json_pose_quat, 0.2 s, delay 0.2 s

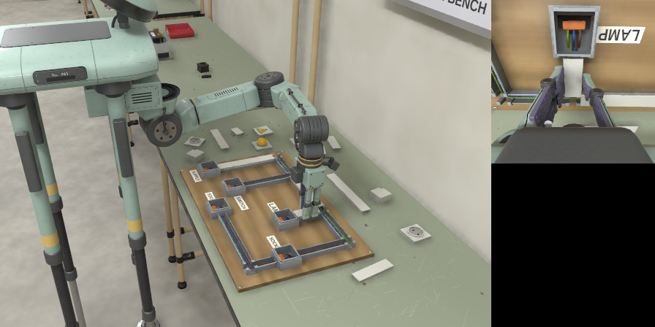R 560 -357 48, 0 0 -100, -5 100 0, 29. Base. Camera 50 -1383 876, 26 81 -52, 95 -31 0
{"arm": {"position": [0.560, -0.357, 0.048], "rotation": [0.002, -0.025, 1.000, -0.002], "gripper": 0.029}, "base": [0.000, 0.000, 0.000]}

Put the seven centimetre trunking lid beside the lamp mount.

{"arm": {"position": [0.560, -0.356, 0.031], "gripper": 0.019}}
